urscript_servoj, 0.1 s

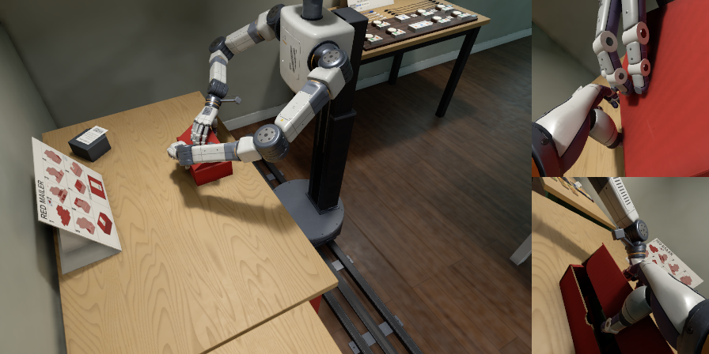R joints 50 39 -78 114 22 -37 40, 497 11 117, 24 28 -93, 61 70 37, 96, tips 17 -12 122, 19 100 126, 4 106 125, -12 107 122, -27 103 103. L joints 64 24 -87 61 129 -42 -77, 610 12 55, 4 -30 -95, -13 94 -30, 60, tips 15 -9 124, 23 -84 125, 6 -84 125, -10 -41 65, -22 -39 59. Torso joints 752. Base. Camera 699 1155 1041, -26 -66 -71, -92 38 -1
servoj([0.8694, 0.6824, -1.3700, 1.9899, 0.3906, -0.6513, 0.7042]) # right
rq_move(0) # right
set_thumb([0.017, -0.012, 0.122]) # right
set_index([0.019, 0.100, 0.126]) # right
set_middle([0.004, 0.106, 0.125]) # right
set_ring([-0.012, 0.107, 0.122]) # right
set_little([-0.027, 0.103, 0.103]) # right
servoj([1.1160, 0.4250, -1.5190, 1.0676, 2.2567, -0.7269, -1.3476]) # left
rq_move(96) # left
set_thumb([0.015, -0.009, 0.124]) # left
set_index([0.023, -0.084, 0.125]) # left
set_middle([0.006, -0.084, 0.125]) # left
set_ring([-0.010, -0.041, 0.065]) # left
set_little([-0.022, -0.039, 0.059]) # left
set_torso([0.752])
set_base([0.000, 0.000, 0.0000])

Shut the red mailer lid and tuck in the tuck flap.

servoj([0.9967, 0.6439, -1.4638, 1.9464, 0.5920, -0.7046, 0.6030]) # right
rq_move(33) # right
set_thumb([0.013, -0.008, 0.124]) # right
set_index([0.022, 0.091, 0.128]) # right
set_little([-0.028, 0.105, 0.102]) # right
servoj([1.1157, 0.4252, -1.5191, 1.0689, 2.2561, -0.7257, -1.3483]) # left
rq_move(94) # left
set_index([0.023, -0.085, 0.125]) # left
set_little([-0.021, -0.039, 0.059]) # left
set_base([0.000, 0.000, 0.0001])
